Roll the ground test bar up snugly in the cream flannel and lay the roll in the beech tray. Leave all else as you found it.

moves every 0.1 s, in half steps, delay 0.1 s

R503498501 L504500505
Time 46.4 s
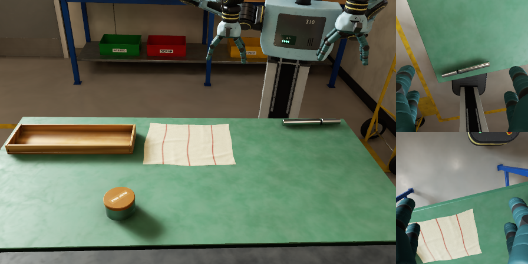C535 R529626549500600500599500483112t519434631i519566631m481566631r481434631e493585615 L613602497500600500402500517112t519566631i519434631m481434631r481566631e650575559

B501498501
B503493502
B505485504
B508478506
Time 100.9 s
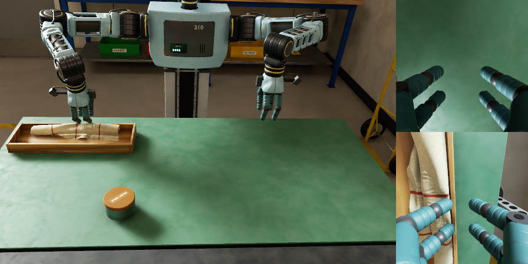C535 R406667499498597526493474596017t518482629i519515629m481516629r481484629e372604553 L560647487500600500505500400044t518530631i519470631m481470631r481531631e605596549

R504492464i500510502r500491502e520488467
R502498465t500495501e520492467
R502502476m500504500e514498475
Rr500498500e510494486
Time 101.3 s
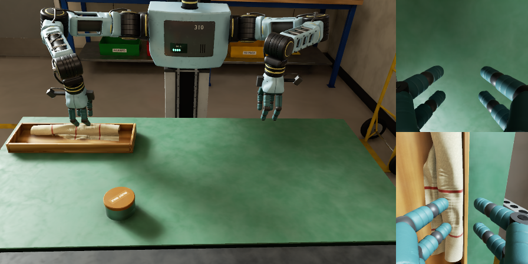C535 R406665493498597526493474596031t518476631i519523631m481523631r481477631e374602548 L561647487500600500505500400044t518530631i519470631m481470631r481531631e605596549

hold
hold
hold
hold
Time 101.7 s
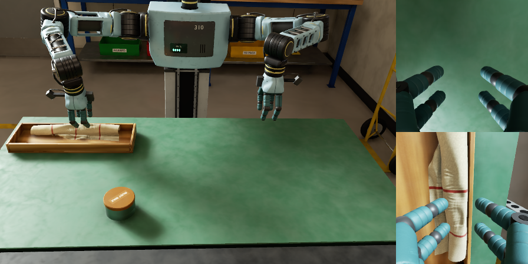C535 R406665492498597526493474596032t518475631i519524631m481524631r481476631e375601547 L561647487500600500505500400044t518530631i519470631m481470631r481531631e605596550

hold
hold
R499500503
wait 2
R498500518
R498500535
R499500548
R497504548
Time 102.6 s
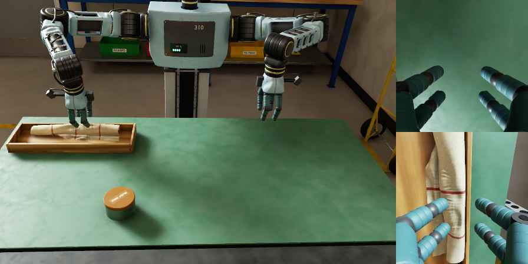C535 R406666494498597526493474596033t518475631i519524631m481524631r481476631e374602549 L561647487500600500505500400044t518530631i519470631m481470631r481531631e605596549

R497510537
R498518522
R500518506
R502514493
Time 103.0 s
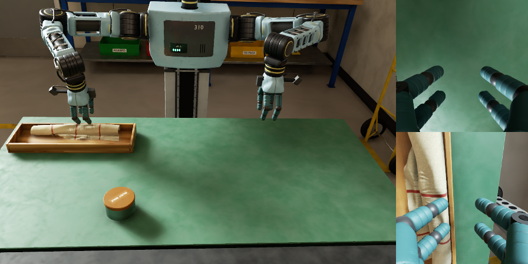C535 R405667500498597525493475596033t518475631i519524631m481525631r481476631e371604554 L561647487500600500505500400044t518530631i519470631m481470631r481531631e605596549

R503506484
R503502480
R503502475
R503502473r500498500
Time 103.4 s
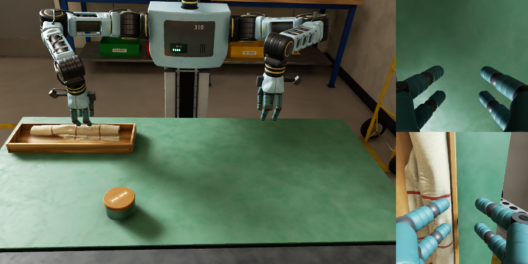C535 R406669498498597526493474596031t518477631i519524631m481525631r481477631e372604552 L561647487500600500505500400044t518530631i519470631m481470631r481531631e605596549

R503504473r500497500
R502504476t500497501r500496501
R500500478
R501492485t500499500r500499500
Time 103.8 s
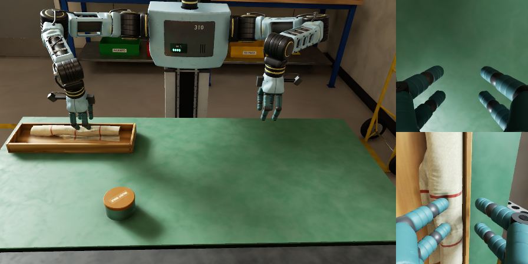C535 R406669494498597526493474596032t518476631i519524631m481525631r481476631e374603548 L561647487500600500505500400044t518530631i519470631m481470631r481531631e605596549

R502480493t500501500
R502470499r500501500
R501462508
R500458513
